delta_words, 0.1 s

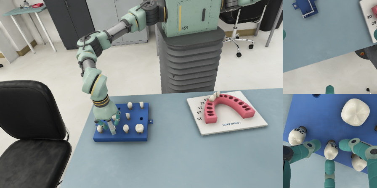R -202 568 455, 0 100 0, 99 0 -12, 35, tips 0 -25 147, 22 13 147, -22 13 146. L 595 338 468, 0 100 0, -100 0 -9, 142, tips 0 82 147, 71 -41 147, -71 -41 147. Base. Camera 628, -9 65 75, 99 13 0

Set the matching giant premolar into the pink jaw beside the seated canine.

R right 1 down 1 close 5t500505500i497498500m503499501 L right 0 B500500500
